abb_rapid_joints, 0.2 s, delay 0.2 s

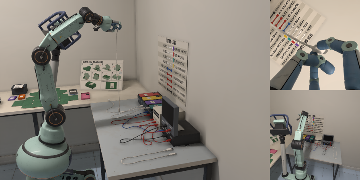R joints -6 -24 69 27 59 -25, 415 127 610, 80 47 -37, 32 18 93, 22, tips 0 28 101, 14 5 136, -14 5 136. Torso joints 74. Base. Camera 133 -1500 710, 22 93 -30, 97 -24 -2
MoveAbsJ [-5.5,-24.2,69.3,26.7,58.9,-25.4], vmax, fine, tool0;
g_MoveTo 22.4;
Set_thumb [0.0,28.0,100.5];
Set_index [13.9,4.9,136.3];
Set_middle [-14.0,4.5,136.4];
Set_torso [73.6];
Set_base [0.0,0.0,0.0];

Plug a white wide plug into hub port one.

MoveAbsJ [-14.8,-19.7,68.3,11.3,46.6,-13.7], vmax, fine, tool0;
g_MoveTo 7.6;
Set_thumb [0.0,28.1,100.4];
Set_index [5.9,3.6,132.8];
Set_middle [-4.5,3.7,131.9];
Set_base [0.1,0.1,0.0];
